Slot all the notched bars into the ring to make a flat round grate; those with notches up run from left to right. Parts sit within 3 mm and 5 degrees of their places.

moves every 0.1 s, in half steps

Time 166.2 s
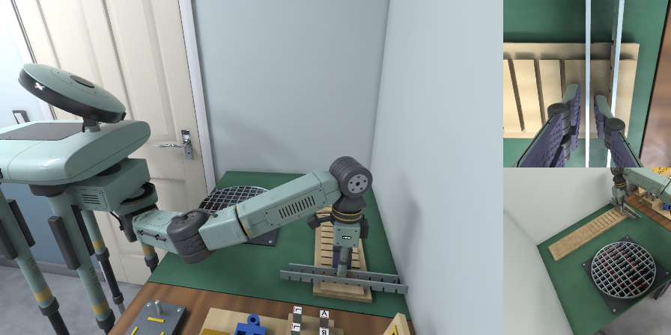C525 R548633380500600500476500403015e463601378

hold
R501500498500500500485
hold
R500502500
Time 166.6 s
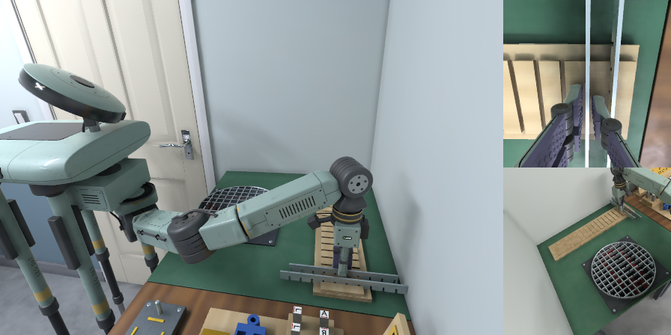C525 R548633380500600500476500403006e463601378

hold
hold
hold
hold
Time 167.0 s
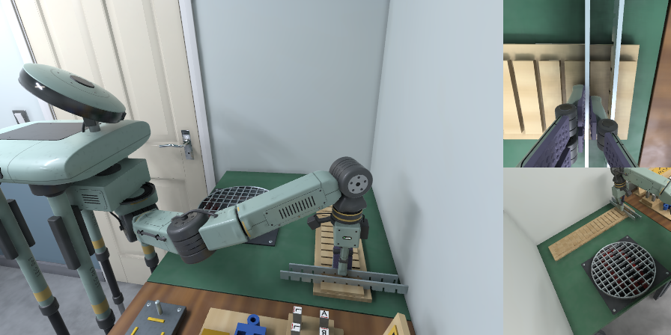C525 R548633380500600500476500403003e463601378

hold
R500484500
R497466500
R491452508
R482452519
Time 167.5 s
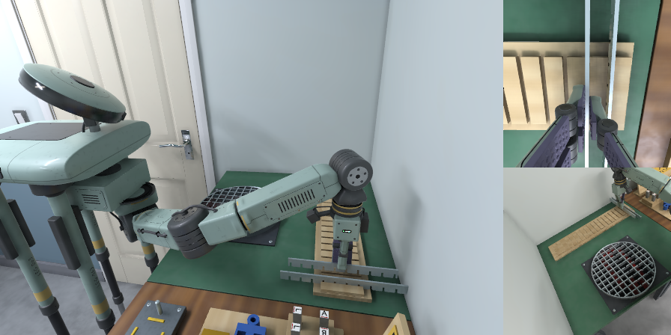C525 R547627380500600500476500403003e463598379

R459468539
R437482559
R422492571
R416498578
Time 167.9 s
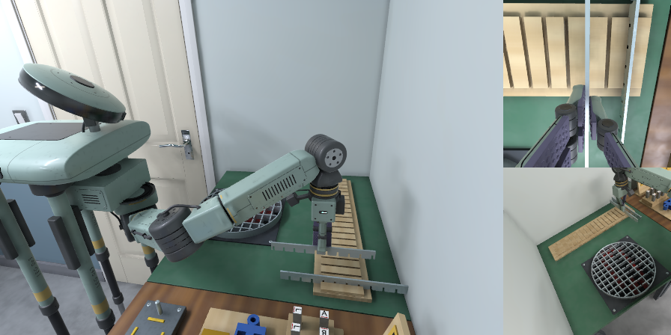C525 R538622390501600499476499403003e454595373

R413500581
R413500581
R413500581
R415500580
